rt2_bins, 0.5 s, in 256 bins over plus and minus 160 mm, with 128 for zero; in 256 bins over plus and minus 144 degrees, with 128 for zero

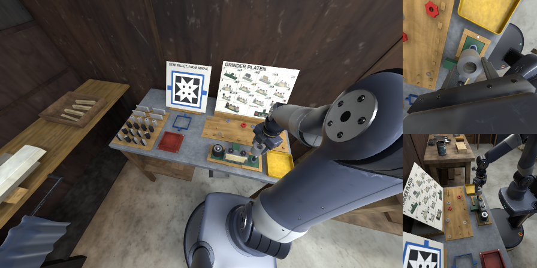R 388 -25 150, 0 0 -100, -77 -64 0, 54. Base. Camera 12 169 703, 57 13 -81, 22 -97 0

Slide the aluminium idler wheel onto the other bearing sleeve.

0 122 121 128 128 128 128 146 128 128 128
